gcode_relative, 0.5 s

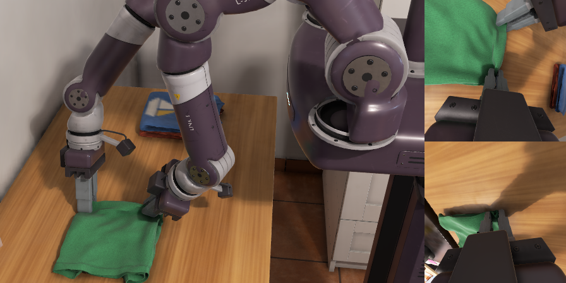R 530 98 808, 1 30 -95, -2 -95 -30, 17. L 396 111 823, 55 -30 -78, -1 -94 35, 7. Base. Camera 196 883 1555, 9 -80 -59, -99 -11 0

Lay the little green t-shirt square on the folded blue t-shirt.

T1 G91 G1 X0.7 Y1.8 Z1.4 A0.3 B0.2 C0.0 S6.7
T2 G91 G1 X0.0 Y0.0 Z0.0 A0.0 B0.0 C0.0 S6.7
